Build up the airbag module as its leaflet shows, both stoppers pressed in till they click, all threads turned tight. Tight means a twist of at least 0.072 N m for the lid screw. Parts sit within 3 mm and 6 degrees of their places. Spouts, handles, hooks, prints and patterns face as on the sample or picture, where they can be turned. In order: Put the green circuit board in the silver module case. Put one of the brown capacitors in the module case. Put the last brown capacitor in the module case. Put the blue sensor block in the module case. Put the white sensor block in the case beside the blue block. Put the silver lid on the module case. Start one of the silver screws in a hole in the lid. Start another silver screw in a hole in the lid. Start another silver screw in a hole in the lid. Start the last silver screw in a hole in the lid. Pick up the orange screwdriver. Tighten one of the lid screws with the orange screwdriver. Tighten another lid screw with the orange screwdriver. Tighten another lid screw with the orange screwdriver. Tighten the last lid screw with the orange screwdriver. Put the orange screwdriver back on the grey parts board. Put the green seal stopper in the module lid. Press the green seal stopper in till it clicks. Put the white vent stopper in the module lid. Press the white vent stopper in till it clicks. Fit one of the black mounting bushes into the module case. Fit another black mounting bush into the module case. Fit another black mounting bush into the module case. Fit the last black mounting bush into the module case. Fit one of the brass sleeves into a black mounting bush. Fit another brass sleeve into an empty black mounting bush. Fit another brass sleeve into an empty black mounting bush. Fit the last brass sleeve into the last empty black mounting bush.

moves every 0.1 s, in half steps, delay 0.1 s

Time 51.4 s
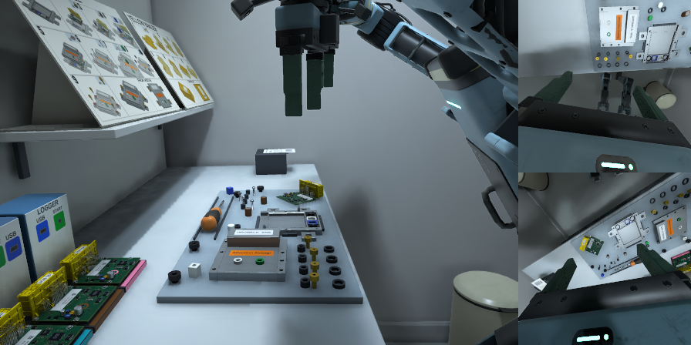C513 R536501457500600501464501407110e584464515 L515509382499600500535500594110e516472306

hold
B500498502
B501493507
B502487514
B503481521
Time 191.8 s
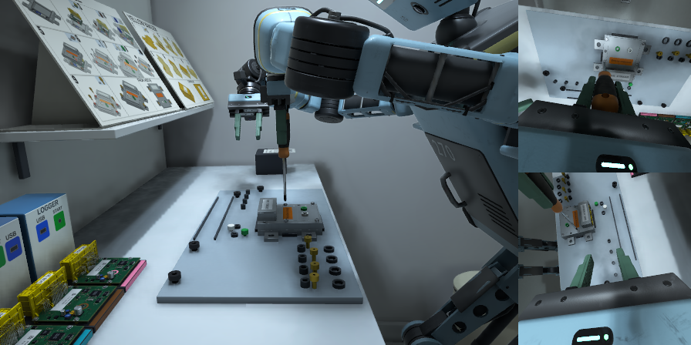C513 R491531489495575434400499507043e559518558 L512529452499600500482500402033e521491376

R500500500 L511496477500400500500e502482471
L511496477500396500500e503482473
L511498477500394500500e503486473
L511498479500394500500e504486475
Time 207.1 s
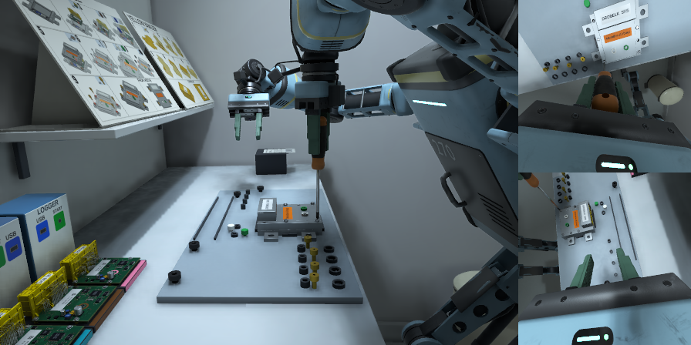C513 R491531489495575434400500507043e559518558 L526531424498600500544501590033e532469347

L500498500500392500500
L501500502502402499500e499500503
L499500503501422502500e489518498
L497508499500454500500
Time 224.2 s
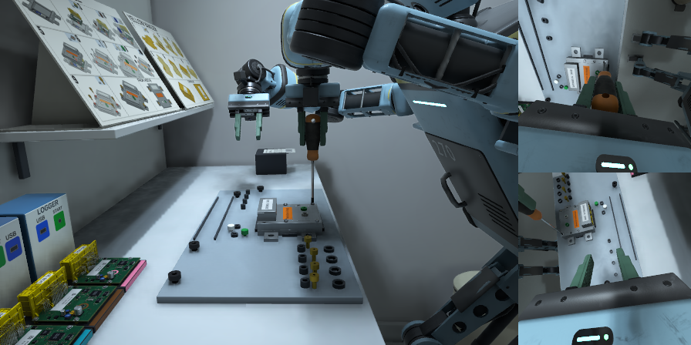C513 R491531489495575434400499507043e559518558 L528532450499600501596501472033e523482372

L500506500500570500500
L500506500498596501500
L498506501498610501500e494522500
L497506499500612500500
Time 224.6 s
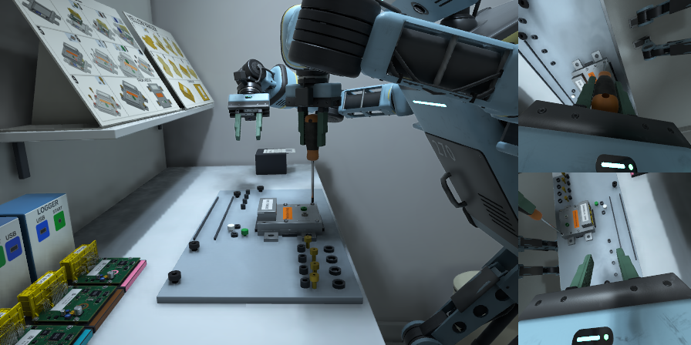C513 R491531489495575434400499507043e559518558 L528532450499600501577502437033e522485373

L497506499500612500500e494522502
L500506500500612500500
L500506500498612501500
L500506500498612501500e496518501
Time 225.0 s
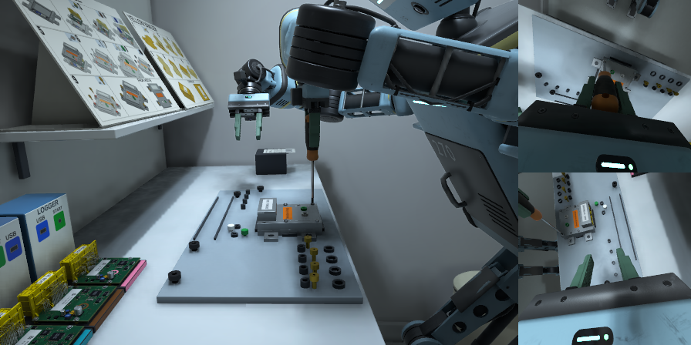C513 R491531489495575434400499507043e559518558 L527532451499600501495501400033e521489373

L498506501500612500500
L497506499500610500500
L500506500498602501500e498514505
L500506500498590501500
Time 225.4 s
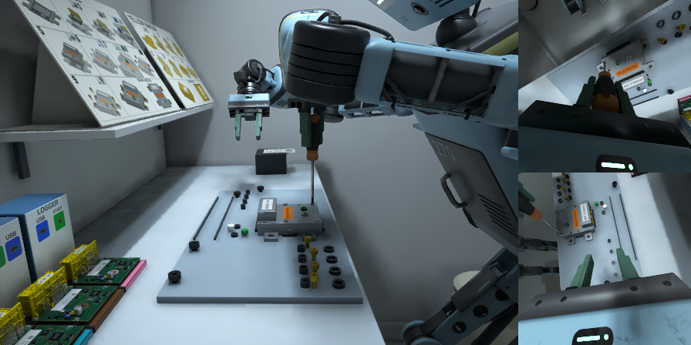C513 R492531489495575434400499507043e559518558 L527532451499600501430500429033e521493374

L500506500498556501500
hold
L499506498500504500500
hold
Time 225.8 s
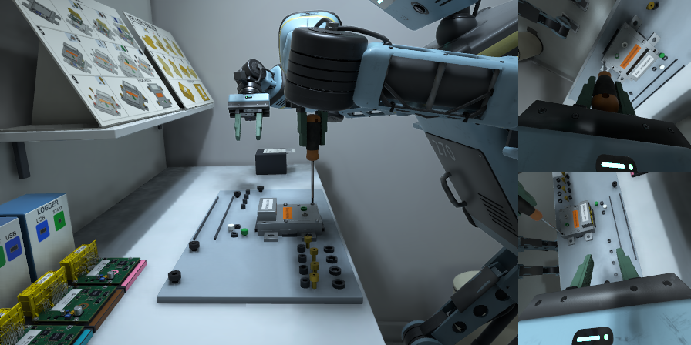C513 R491531489495575434400499507043e559518558 L528532451499600501404499473033e520495375

hold
L497500499498492501500
L497494499498478501500
L499492498500454500500
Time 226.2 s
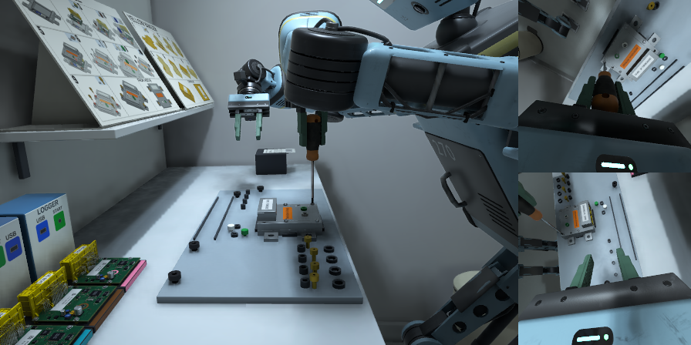C513 R491531489495575434400499507043e559518558 L528532451499600501404499473033e520495375

L499494498500432500500e504480499
L500498500500412500500
L500500500500398500500
L502500499500392500500e503484497
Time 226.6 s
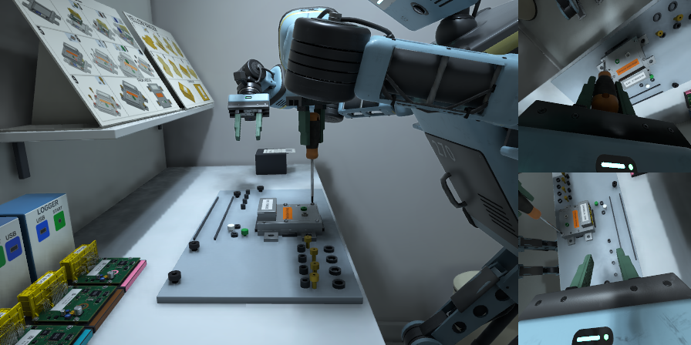C513 R491531489495575434400500507043e559518558 L527531451499600501429499429033e521492374

L502500499500390500500
L500498500502390499500e505478496
L500500500502392499500
L500498500500392500500e507474495
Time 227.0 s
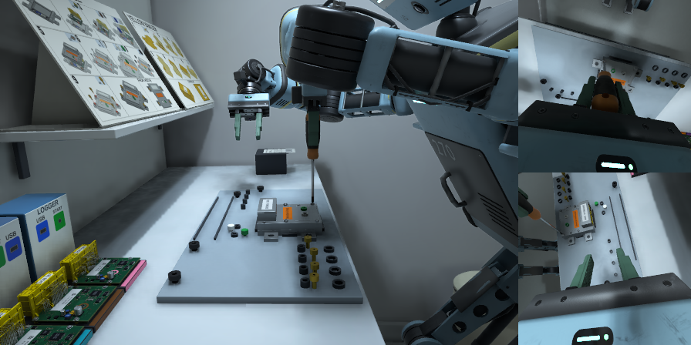C513 R491531489495575434400499507043e559518558 L528531451499600500494500400033e522488373

L502500499499390498500
L502498499502390499500
L500500500502390499500e507476497
L501500502500390500500
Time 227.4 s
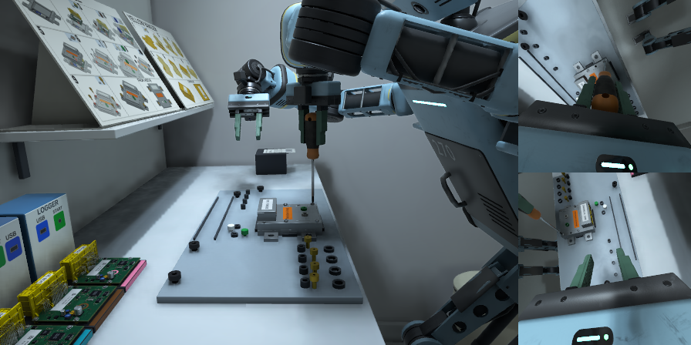C513 R491531489495575434400500507043e559518558 L528531450499600501577502436033e523483373

L501500502500390500500
L501500502500390500500e510474498
L500498500501390497500
L500498500502392499500e512472498
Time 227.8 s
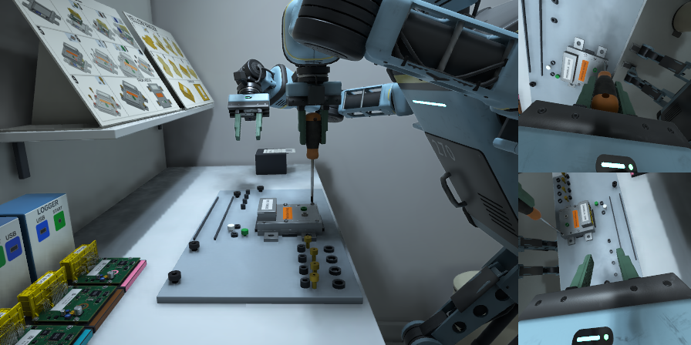C513 R491531489495575434400500507043e559518558 L528531451498600500600502504033e525478373

L500500500500392500500
L503500501500390500500e514470503
L501498502502390499500
L500498500502392499500e518466502
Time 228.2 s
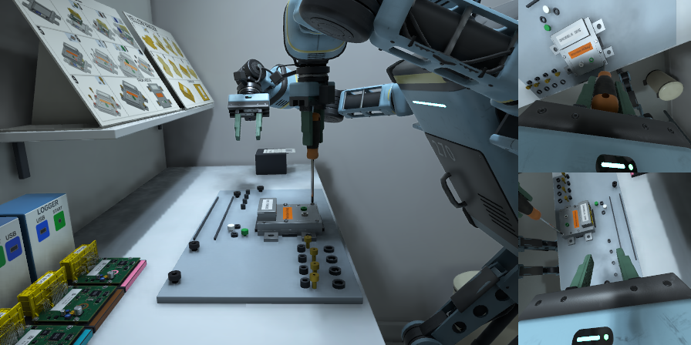C513 R491531489495575434400500507043e559518558 L528531451499600500564501577033e528472373

L500500500502392499500
L500500500500404500500
L500500500499422498500
L498506501500454500500e498504501
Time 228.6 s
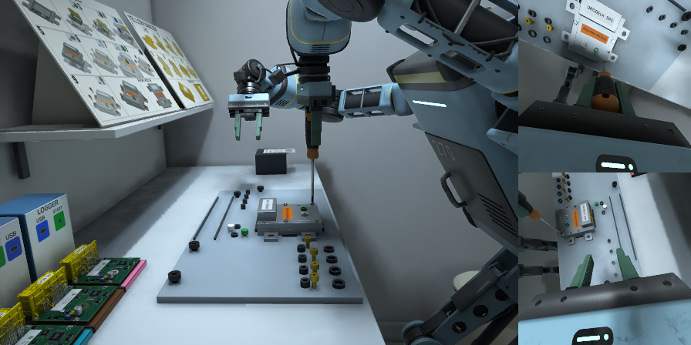C513 R491531489495575434400499507043e559518558 L528531451498600501488499599033e531465374

L500512500
L500508500500498500500
hold
hold
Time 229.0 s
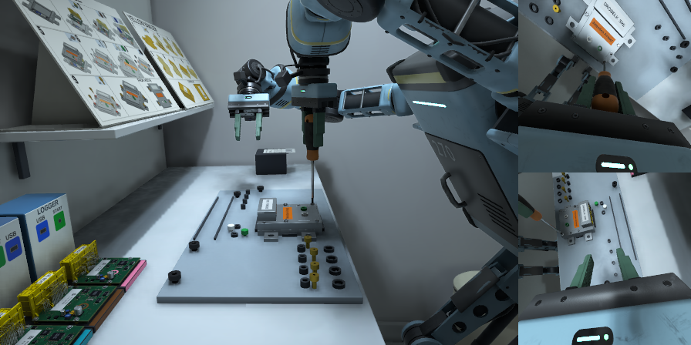C513 R491531489495575434400500507043e559518558 L528532451498600501461499592033e531466374

L500506500500548500500
L499506498500594500500
L499506498500608500500
L499506498500610500500e483532496
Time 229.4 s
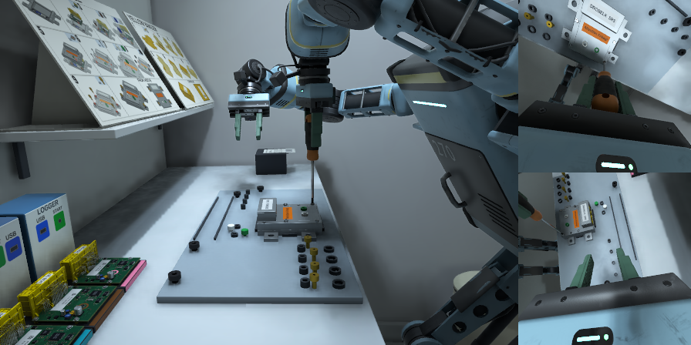C513 R492531489495575434400499507043e559518558 L528532451498600500493499600033e529469373

L499508498500604500500
L499508498500598500500
L500508500498602501500e489526500
L498508501498608501500e490526502
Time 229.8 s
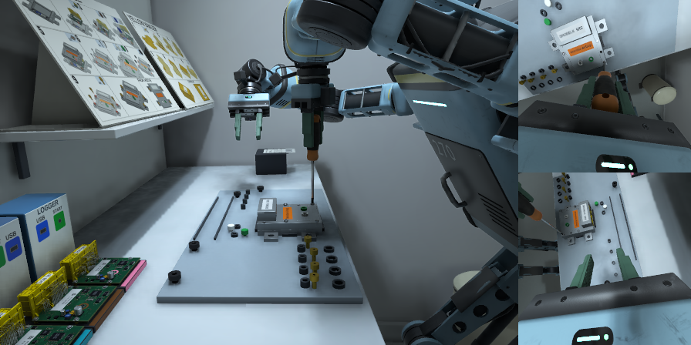C513 R492531489495575434400499507043e559518558 L528532451498600501565500576033e526476372

L497508499498610501500e489530498
L497508499500612500500e489530500
L497508499500614500500e491526499
L499508498500612500500
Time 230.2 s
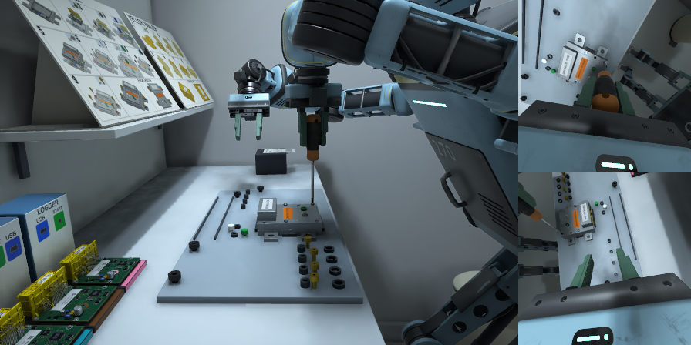C513 R492531489495575434400499507043e559518558 L528532451499600501600501505033e524481373

L500508500499612503500
L498508501499612503500e493526503
L497508499500612500500e494522502
L497508499500612500500e495520504
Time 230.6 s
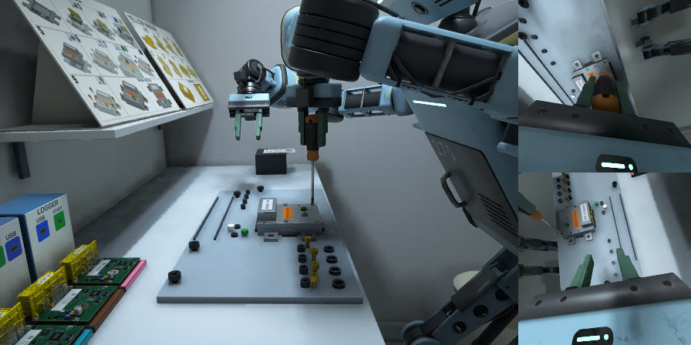C513 R492531489495575434400499507043e559518558 L528532451498600501571502429033e522486373

L498508501498612501500e494524502
L498508501498612501500e495522504
L498508501500612500500e495524504
L498508501500612500500e496522500
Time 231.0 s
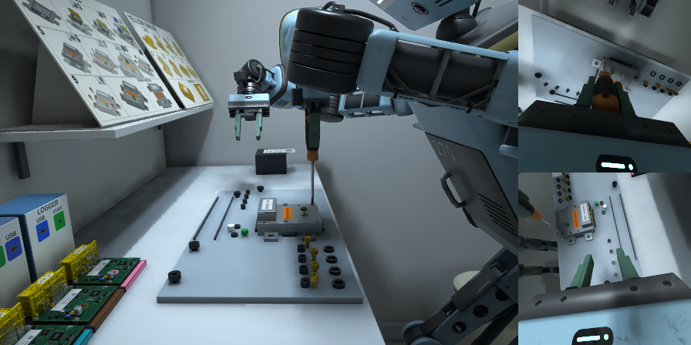C513 R491531489495575434400499507043e559518558 L528532451499600501506501400033e521490374

L498508501500614500500e496522500
L500500500500486500500e501498502
L500500500
R500502500
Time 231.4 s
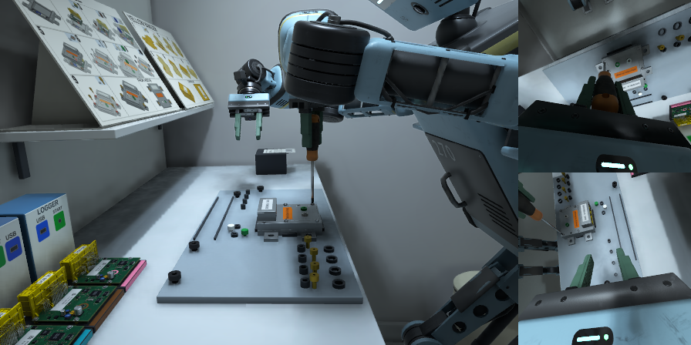C513 R491531489495575434400499507043e559518558 L527532451499600501448500415033e521492374

hold
hold
L500500500500526500500
L500500500500550500500
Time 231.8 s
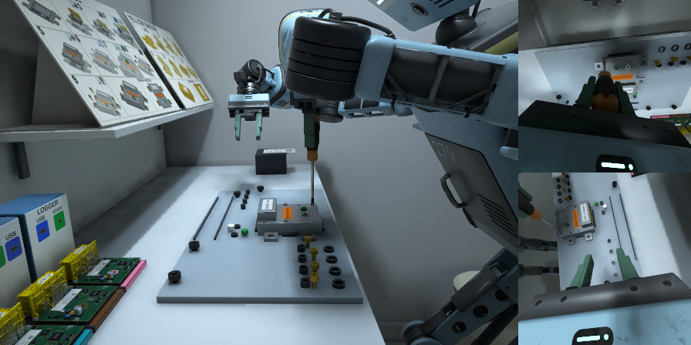C513 R491531489495575434400499507043e559518558 L527532451499600501461500408033e521492374

L500500500500536500500
L500500500500514500500
hold
hold
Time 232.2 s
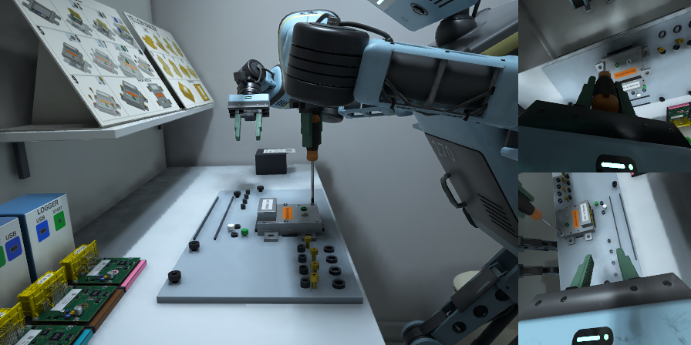C513 R491532489495575434400500507043e559518558 L527532451499600501441500419033e521493374

L500500500500492500500
L500496500500484500500
L500482500500488500500
L499470498500488500500
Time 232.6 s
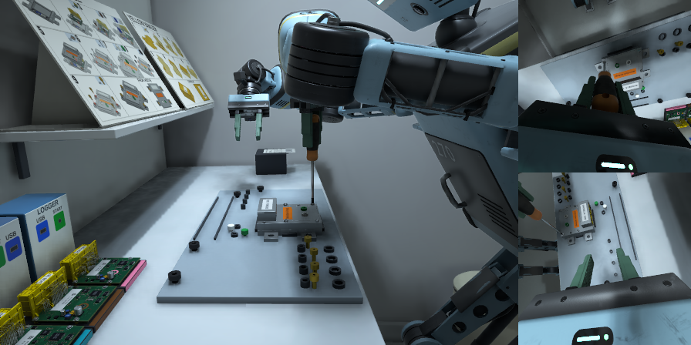C513 R491532489495575434400500507043e559518558 L527532451499600501445500416033e521493374

L495476493500454500500e505474490
L490490485500418500500e504474483
L487496482500400500500e504478477
L487498482500396500500e504484475
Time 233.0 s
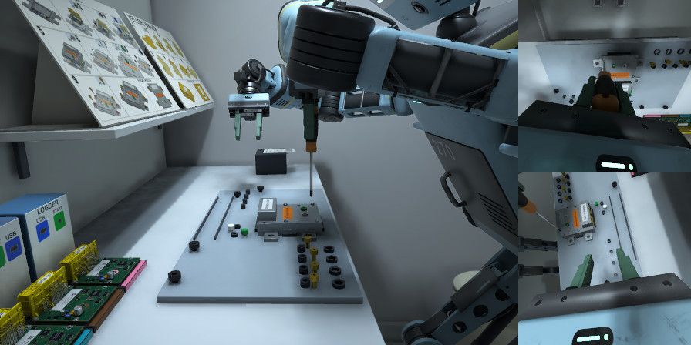C513 R491531489495575434400499507043e559518558 L526527449499600501477500403033e522488373

L487496482500394500500e504484477
L489496481500396500500e505482479
L489498481500396500500e506480476
L487498482501396502500e507480478
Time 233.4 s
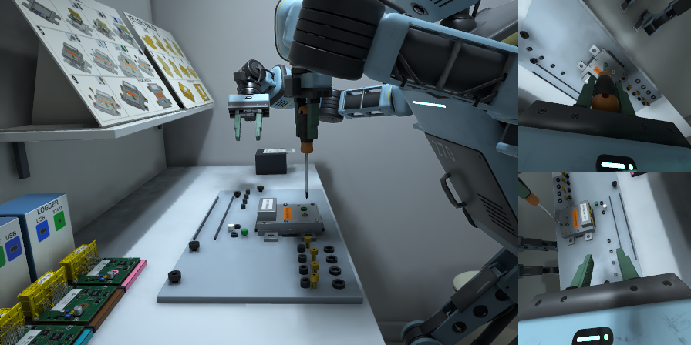C513 R491532489495575434400500507043e559518558 L524527445499600500554501416033e523485368

L487500482500394500500e507480480
L487498482502396499500e507480480
L487498482500396500500e508480482
L489500481500394500500e509480479
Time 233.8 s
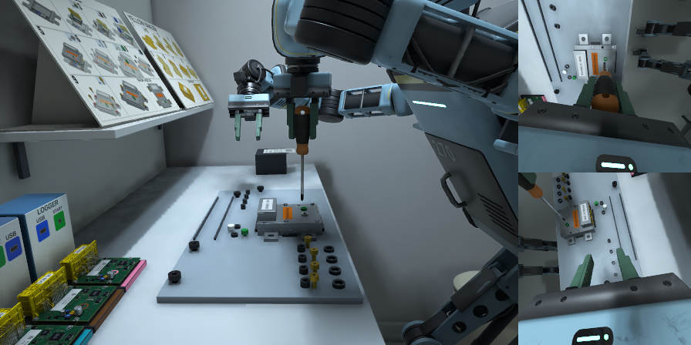C513 R491531489495575434400499507043e559518558 L521527441498600500598502480033e524480363

L489500481500394500500e510480481
L487500482500396500500e510480481
L487502482502396499500e511480483
L487502482503396501500e513478482
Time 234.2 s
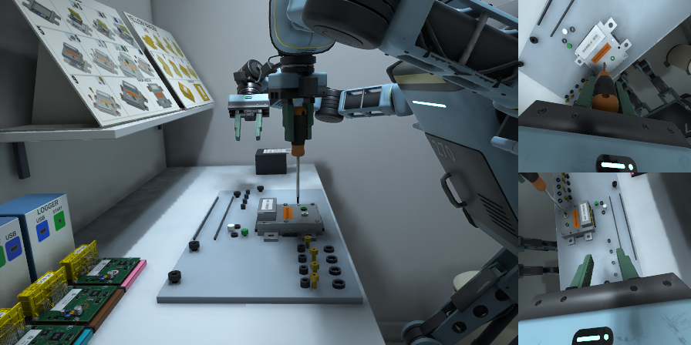C513 R491532489495575434400500507043e559518558 L518527437498600500588502548033e526476359

L489502481501394502500e511480485
L487500483500394500500e511480485
L487502483502394499500e513478489
L487504482502396499500e514478486
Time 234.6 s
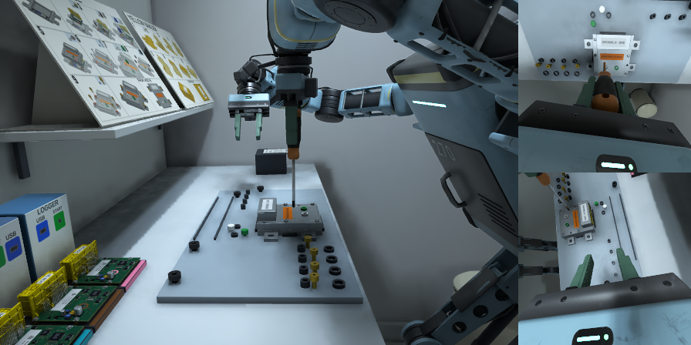C513 R491531489495575434400499507043e559518558 L515527433498600500527501596033e529471356

L487504482501396502500e515478488
L489504481501396502500e513480489
L487504482502394499500e503498486
L487504482502398499500e501502487
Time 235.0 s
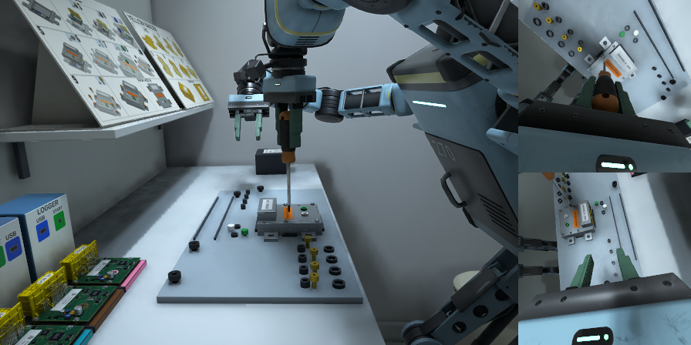C513 R491532489495575434400500507043e559518558 L512528428498600500442499581033e532467353

L490504485500414500500
L492502490500436500500
L496500495500466500500
L499500498500488500500
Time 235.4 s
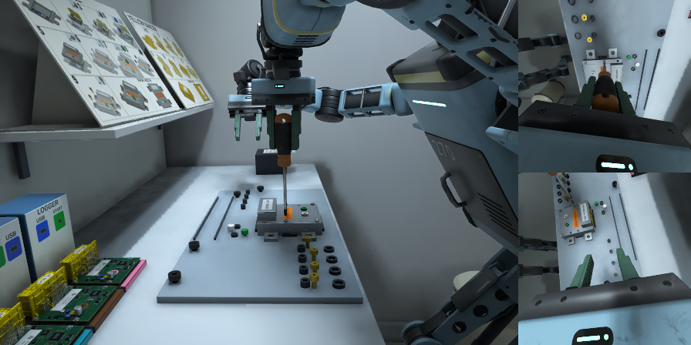C513 R491532489495575434400500507043e559518558 L510529425498600500404498529033e533466351

hold
hold
hold
L501506504
L504512505
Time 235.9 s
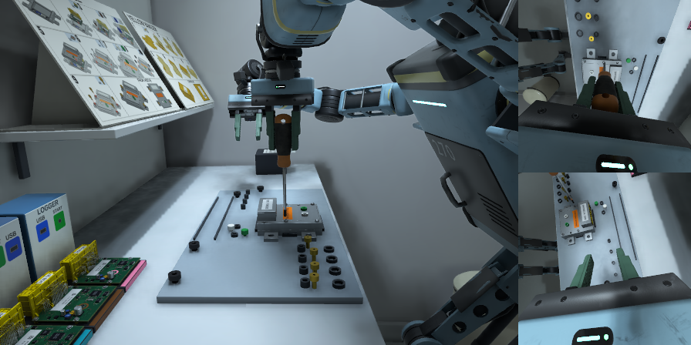C513 R491532489495575434400500507043e559518558 L510529424498600500403498524033e533466351

L503514503
L500512500
hold
L500504500
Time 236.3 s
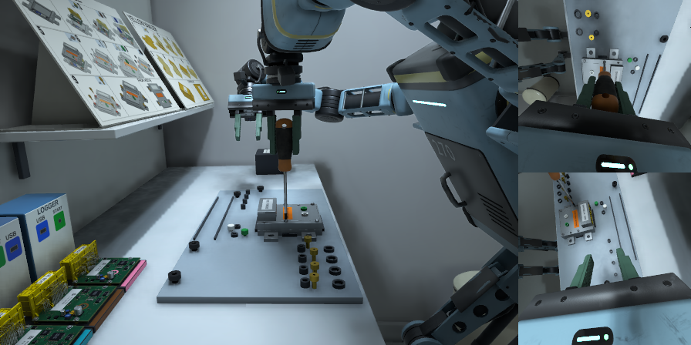C513 R491532489495575434400500507043e559518558 L510531425498600500403498524033e532467351

hold
hold
L500504500500546500500
L500506500500592500500e489524493
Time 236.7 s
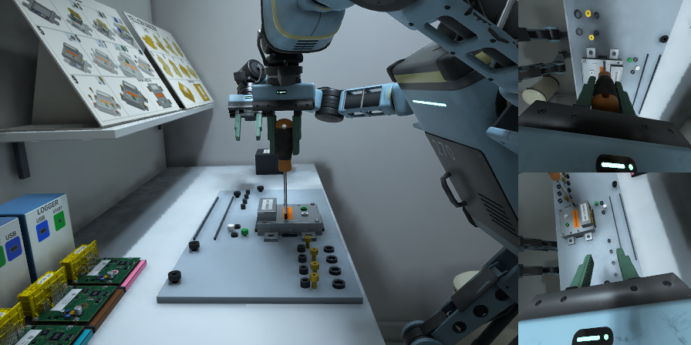C513 R491532489495575434400499507043e559518558 L510532425498600500403498524033e532467351

L499506498500608500500
L500506500498608501500e487528494
L500506500498598501500
L499506498498588501500e492518496
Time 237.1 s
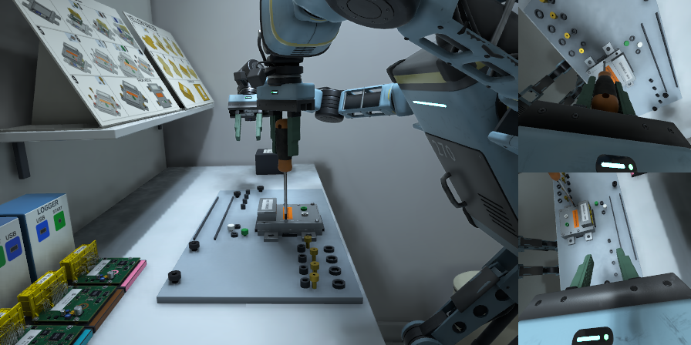C513 R492532489495575434400499507043e559518558 L510532425498600500445499583033e530472350

L499506498500592500500
L499506498500604500500e490524497
L499506498498610501500
L499506498498612501500e490524502
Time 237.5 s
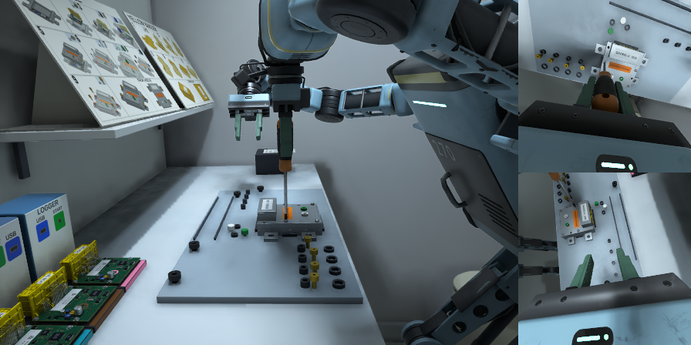C513 R492532489495575434400499507043e559518558 L511532425498600500503500600033e528476349

L497506499498612501500
L497506499497610499500e491524499
L497506499498610501500
L499506498498612501500e494520496
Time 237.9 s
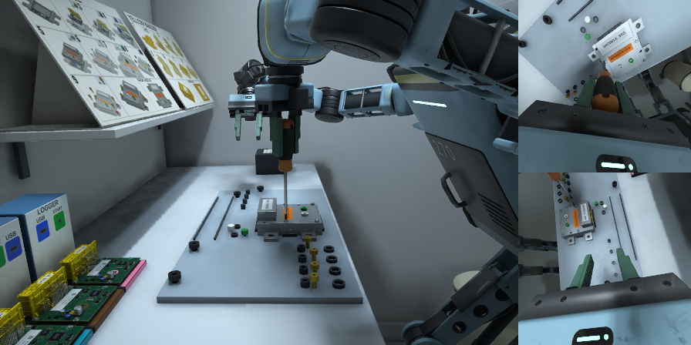C513 R492531489495575434400499507043e559518558 L511532425498600500582501557033e526481349

L499506498498612501500
L499506498498612501500e494518502
L497506499498610501500
L497506499497610499500e495520498
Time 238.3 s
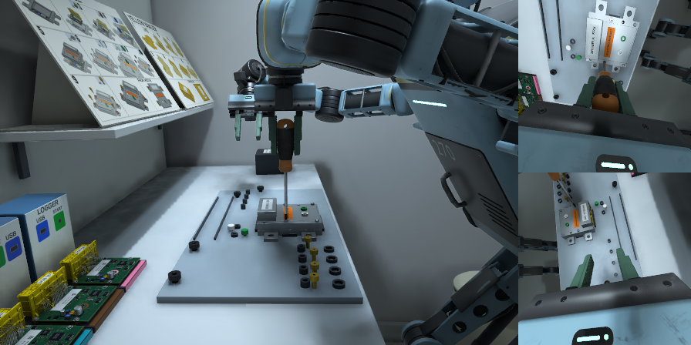C513 R491532489495575434400500507043e559518558 L511532425498600500597502477033e525485349

L497506499497612499500
L497508499498610501500e496518500
L499508498498612501500e497516497
L497508499498610501500e496514501
